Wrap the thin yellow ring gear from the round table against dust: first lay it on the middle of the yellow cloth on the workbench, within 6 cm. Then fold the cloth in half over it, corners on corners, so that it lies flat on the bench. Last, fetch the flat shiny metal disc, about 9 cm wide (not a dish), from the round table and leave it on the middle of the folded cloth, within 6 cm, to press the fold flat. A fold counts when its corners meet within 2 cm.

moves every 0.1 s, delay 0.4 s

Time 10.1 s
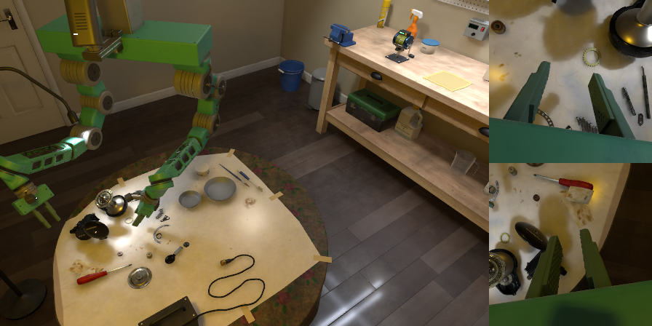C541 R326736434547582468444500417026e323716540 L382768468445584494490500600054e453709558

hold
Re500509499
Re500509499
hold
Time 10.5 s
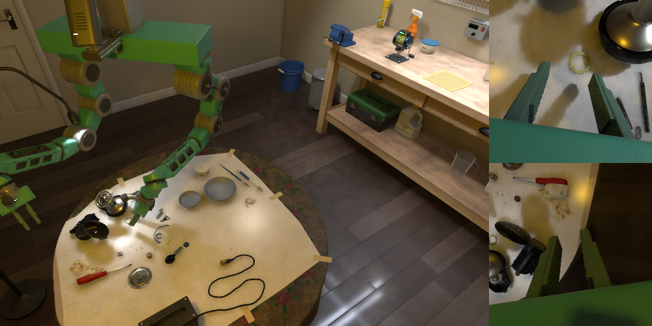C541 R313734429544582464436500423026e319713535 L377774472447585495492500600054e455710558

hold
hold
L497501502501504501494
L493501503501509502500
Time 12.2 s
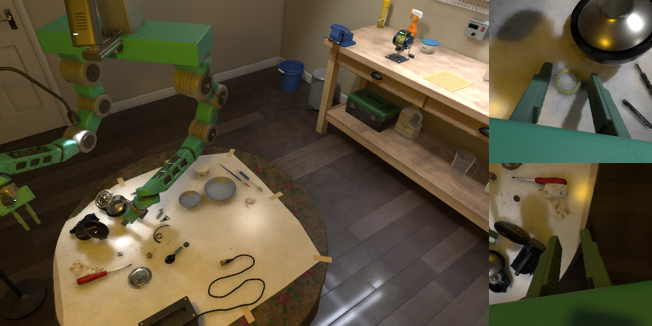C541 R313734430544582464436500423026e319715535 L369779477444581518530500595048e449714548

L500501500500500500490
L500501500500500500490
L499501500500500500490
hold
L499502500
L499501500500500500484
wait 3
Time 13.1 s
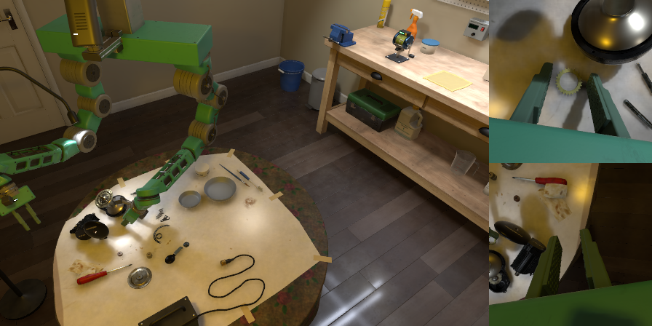C541 R313734430544582464436500423026e319715535 L369779476444581518530500595044e449714547

hold
hold
L505490496
L510478491
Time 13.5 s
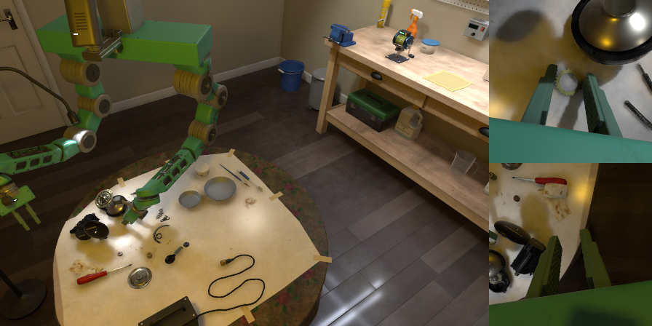C541 R313734430544582464436500423026e319715535 L369780476444581518530500595035e449714547

L515463482500499500500
L515456475501498500500
L511453466500496500500
L504456459500494500500
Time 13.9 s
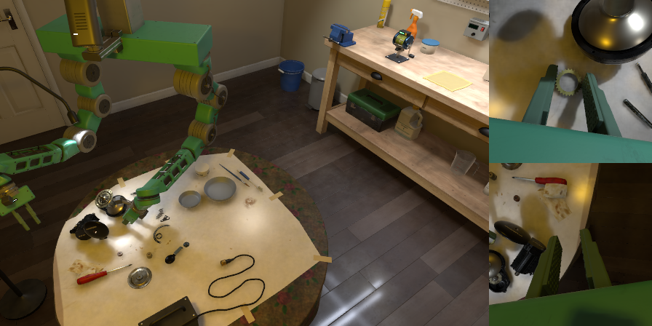C541 R313734430544582464436500423026e319715535 L370778476443581518530500595034e449714547

L495461451500493500500
L488467447500491500500
L480473444500490500500
L476478444500489500500
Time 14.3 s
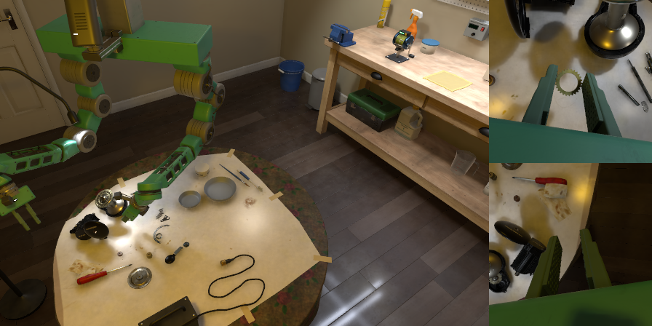C541 R313734430544582464436500423026e319715535 L375762466443580516526500596034e447711544

L472481446500489500500
L469481447499488501500
L466481448499487501500
L464481449499487501500
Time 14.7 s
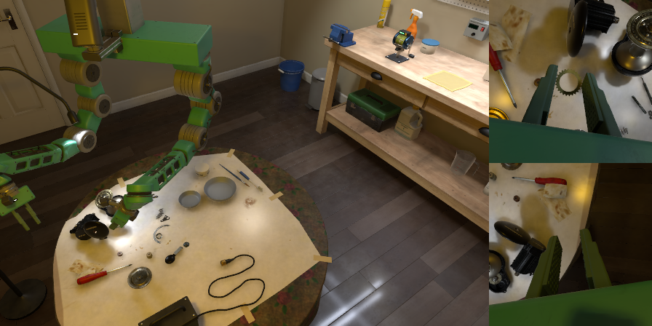C541 R313734429544582464436500423026e319715535 L370749446441580510515499599034e442708530

L461481451499487501500
L460482453499487501500
L459482454499486501500
L458482455499486500500
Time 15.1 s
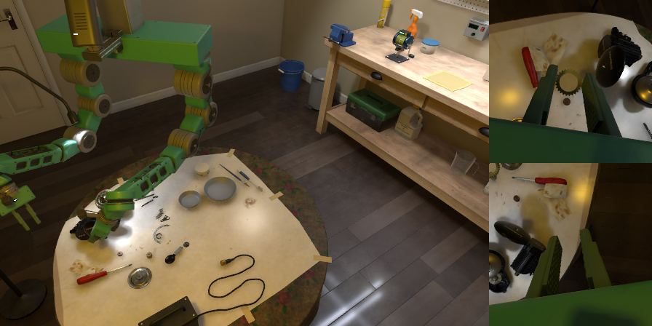C541 R313734430544582464436500423026e319715535 L358742426440580501500499600034e434703514

L457482454499486500500
L458482456499487501500
L465485463499489501500
L474490472499491501500
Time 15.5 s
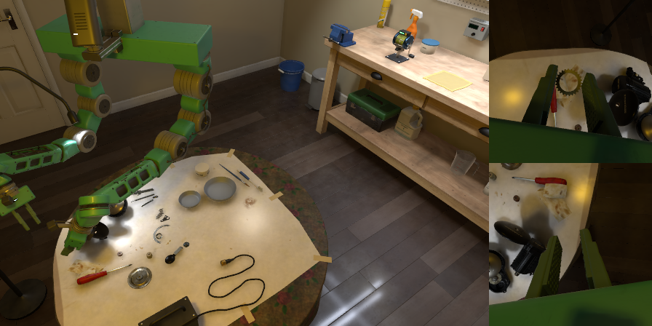C541 R313734430544582464436500423026e319715535 L344735408440579491483499599034e425695500

L485496484
hold
hold
L500501501
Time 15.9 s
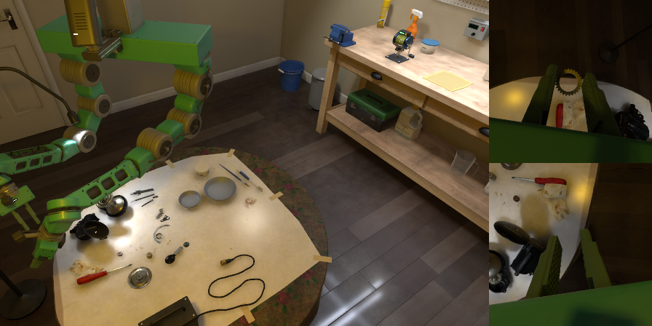C541 R313734429544582464436500423026e319715535 L329728392442579481468499595034e415683487

hold
hold
B499500501
L500501500 B496506507
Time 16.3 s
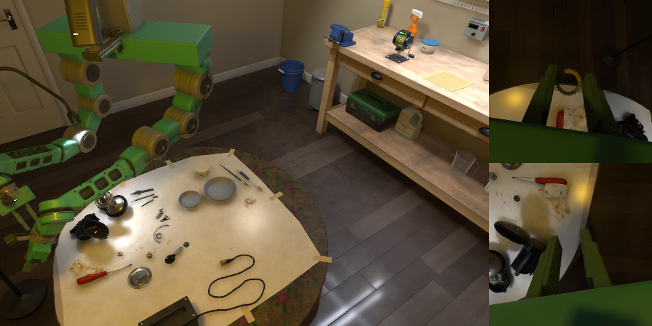C541 R313734430544582464436500423026e319715535 L327728390442579479465500594034e412680484

B488516518
B479528531
B470537543
B463544552
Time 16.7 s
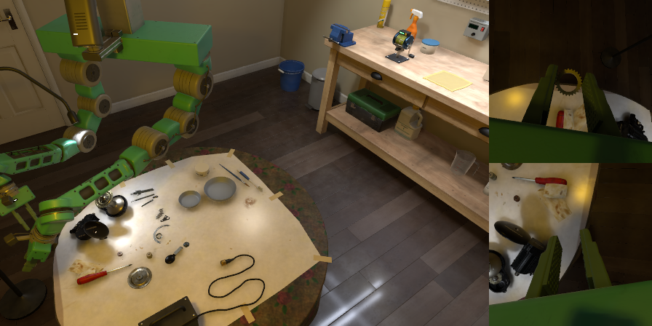C541 R314734429544582464437500423026e319715535 L327727390442579479465500594034e412680484

B460548557
B460550558
B462549556
B466544550
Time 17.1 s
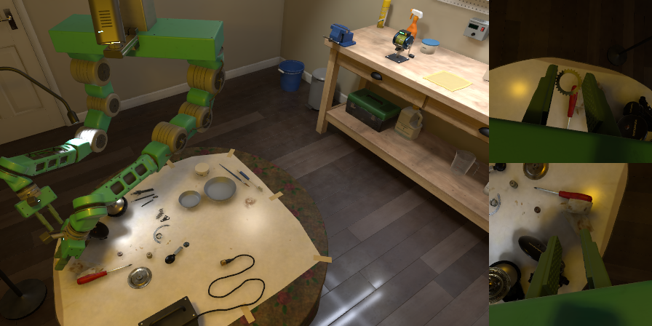C541 R339734430547582469444500417026e331715535 L356728392444579473457500590034e428680492

B473536541
B482525528
L496499498500499500500 B490513515
B495507508
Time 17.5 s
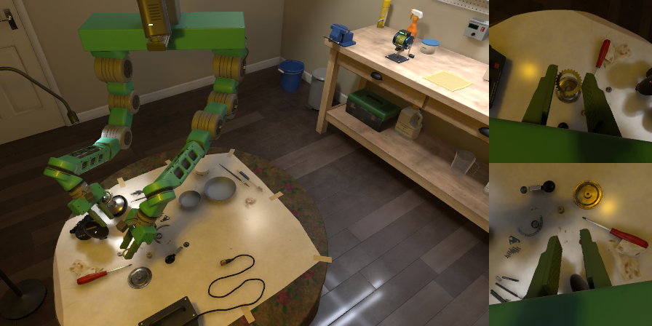C541 R382734436552582477459500409026e357715539 L406728401449579465443500582034e460680512

B494512513
B489525526
B481540540
B475550550
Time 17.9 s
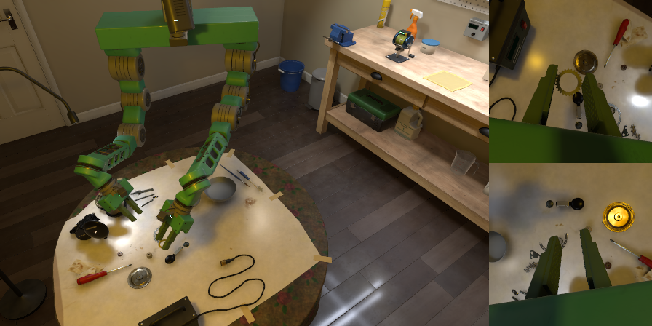C541 R402734442553582480465500406026e371715543 L427728409452579461436500577034e476680525

B472556556
B471557558
B471556557
B474551551
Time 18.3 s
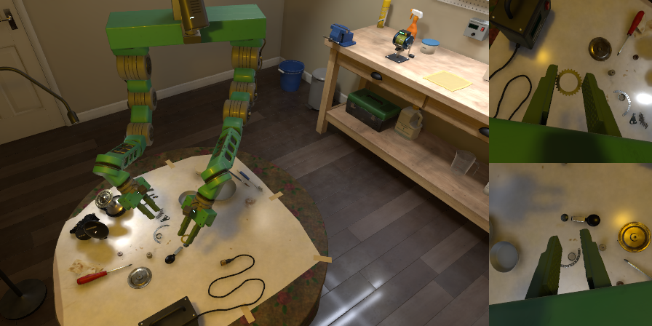C541 R423734446555582485473500404026e382715544 L451728415456579457430500571034e488680534

B478543543
L497500499 B484531532
B491518519
B498509509
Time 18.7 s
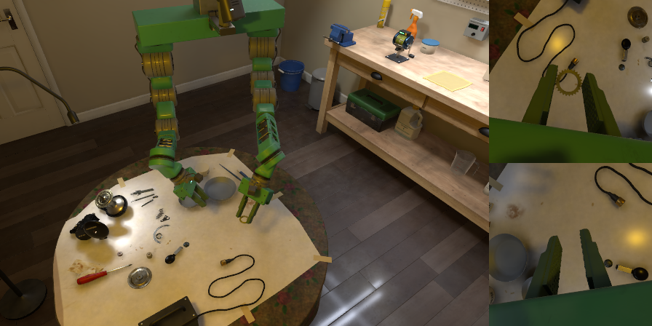C541 R466734462557582494489500401026e409715552 L499728436463579450419500559034e515680559

B501512511
B501524523
B500540537
B500553548
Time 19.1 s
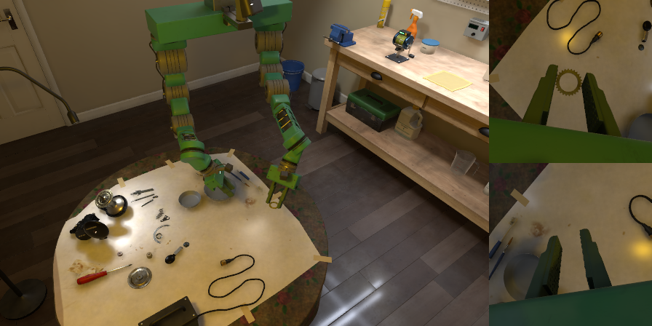C541 R486735474557582498497500400026e425715559 L521728451467579448415499553034e530680577

B500562555
B500565559
B500563557
B499558553
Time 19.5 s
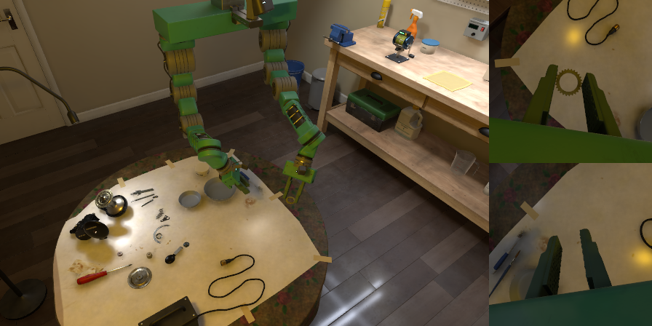C541 R506734479557582503504500400026e437715561 L542728459471579445411500546034e540680584

B499550545
B500539536
B501525523
B501511511
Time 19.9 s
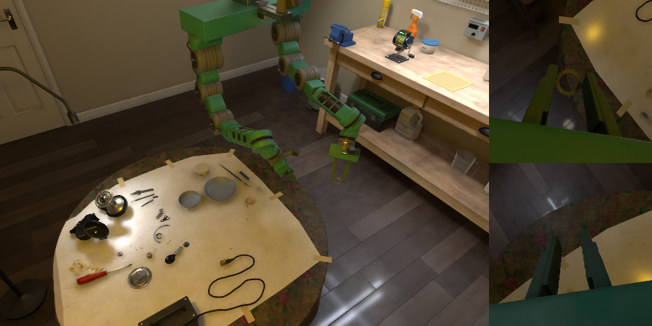C541 R551734500556582512521500402026e468715568 L591728485480579441405500531034e567680608

B503509509
B507518519
B512534533
B517547546
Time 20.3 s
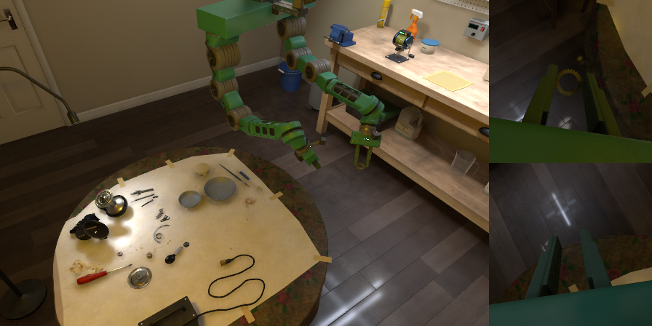C541 R575734515554582517529500404026e489715576 L615728504486579440403500522034e582680626

B520557554
B521561558
B520562559
B519557556
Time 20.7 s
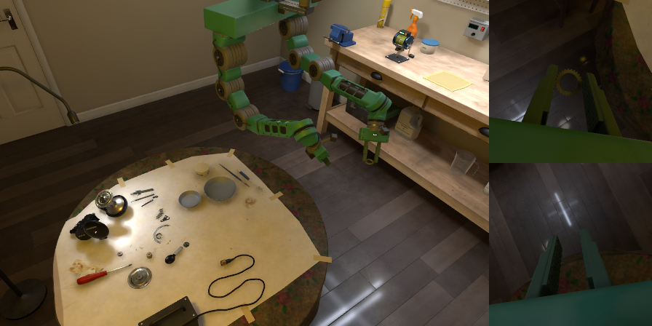C541 R590734522553582520535500406026e499715579 L631728514490579439401500516034e589680633

B517550550
B514540539
B510528527
B505513513
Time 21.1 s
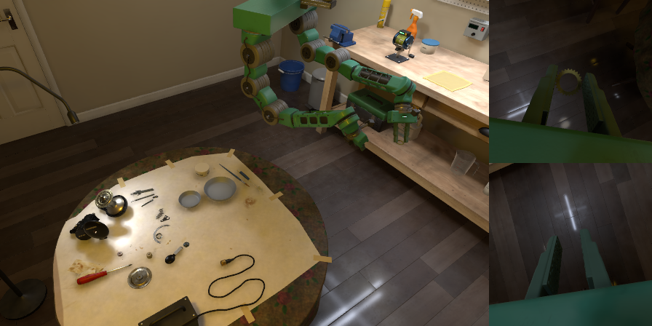C541 R633734550549582529550500414026e532715589 L675728548500579438400500500034e613680658

B504507509
B510512515
B520524529
B528536542
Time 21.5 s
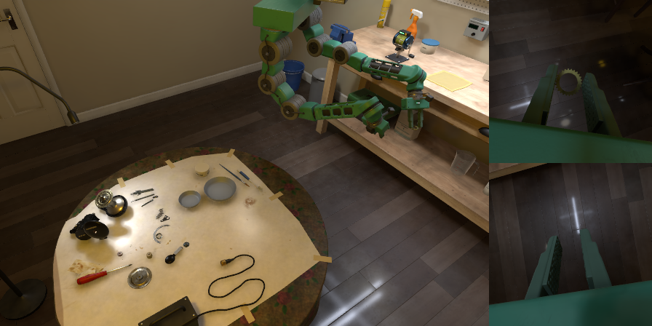C541 R656734570546582534559500419026e554715600 L698728573506579439401500490034e627680678

B534546552
B538551557
B539552559
B537549557
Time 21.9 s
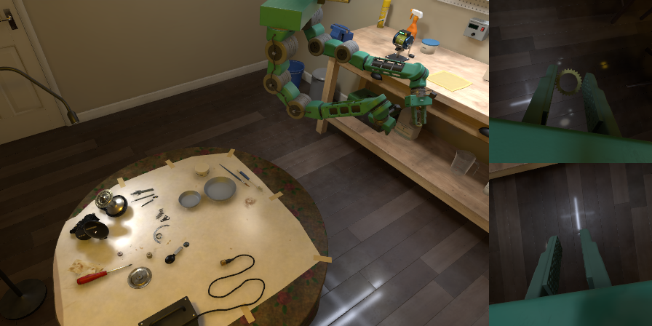C541 R668734578544582536563500422026e563715604 L709728584510579439401500484034e632680684

B533544551
B527536542
B519526530
B510513516
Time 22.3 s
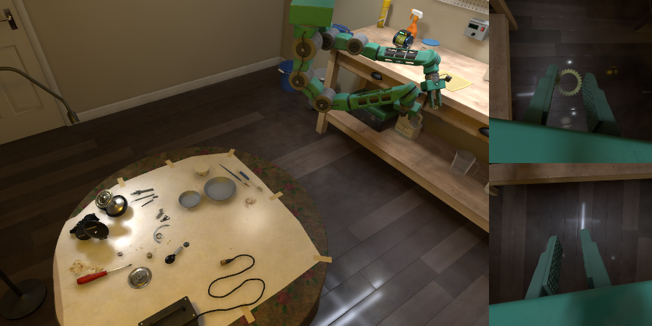C541 R705734611538582543575500434026e596715618 L745728623519579441405500468034e651680708

B506505508
B512505513
B525511526
B539518540
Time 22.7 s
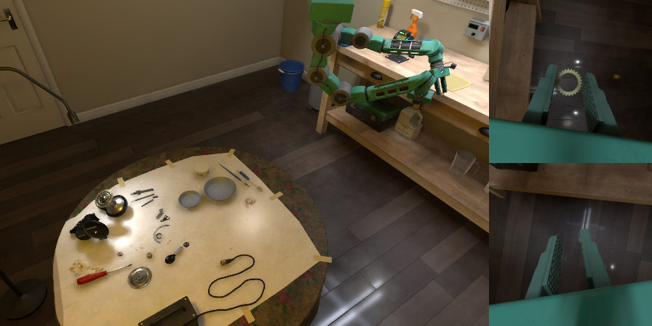C541 R726734637533582547582500442026e619715633 L765727653526579444409500458034e663680729

B550524549
B556527556
B558529559
L500500501 B557528559
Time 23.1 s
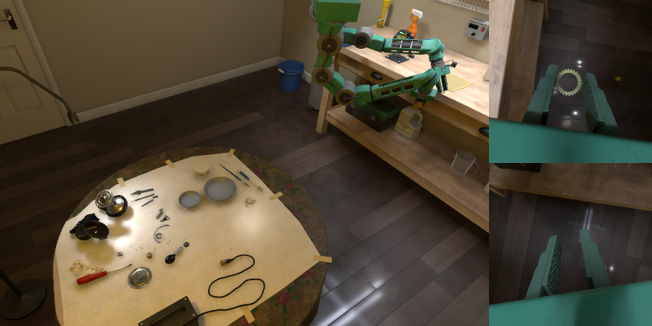C541 R734735644530582548584500447026e628715636 L772728663529579445412500453034e667680734

B552526554
B544521545
B533516535
B521510522
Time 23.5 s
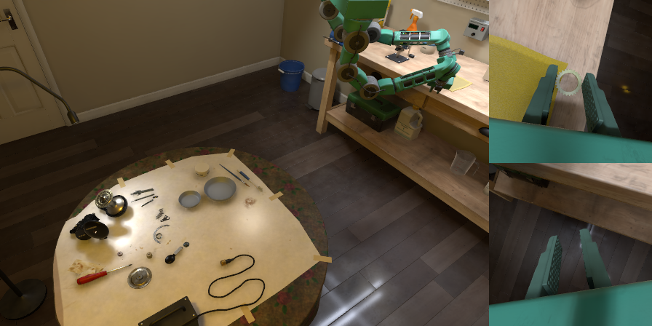C541 R766734677522582552592500461026e659715650 L801728701537579450420500440034e684680753

hold
hold
hold
hold
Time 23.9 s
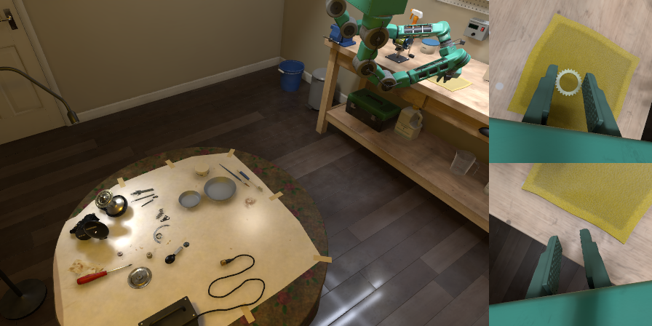C541 R786734705516582555596500472026e685715666 L817727733543579455428500431034e696680772

hold
hold
hold
L501506494
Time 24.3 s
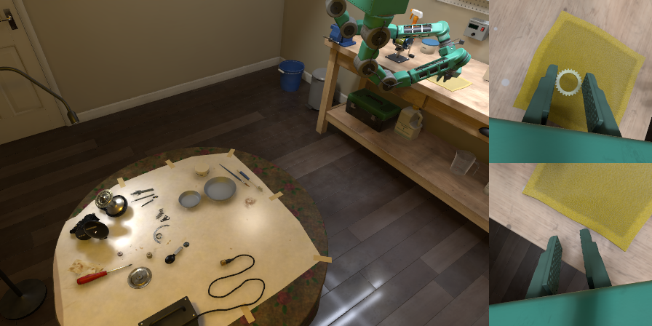C541 R786734705515582555596500473026e688715668 L817728733543579456428499430034e696680774

L503513490500501500500
L505524483500502499500
L506529482500502499500
L504530485
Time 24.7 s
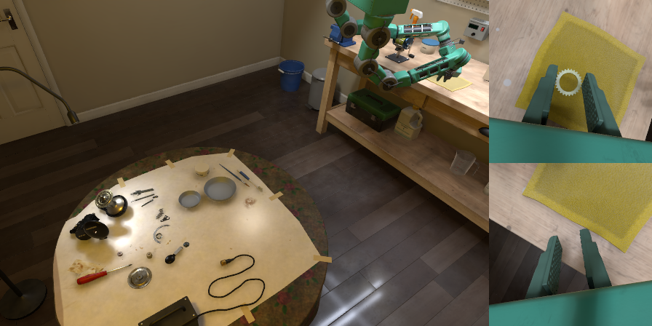C541 R786734705515582555596500473026e688715668 L817728734543579456428500430034e696680774

L503523491
L502514496
hold
L500501500
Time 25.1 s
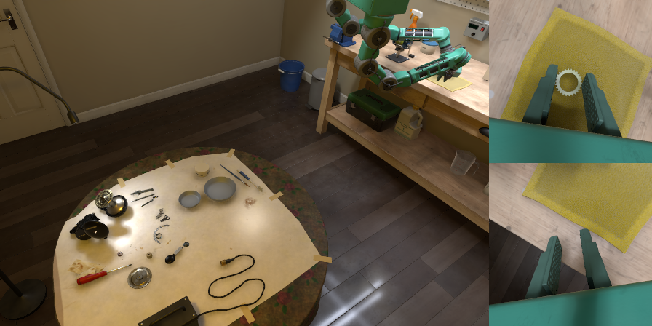C541 R786734706515582555596500473026e688715668 L819737728542579455427500432034e699679772

hold
hold
hold
hold
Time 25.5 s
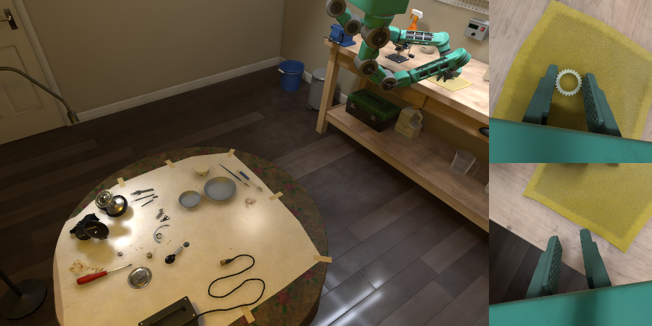C541 R786734706515582555596500473026e688715668 L820742726542578455427500432034e701679770

L500501500
L500504501
L500505501
L500506500
L500505500
L500506500
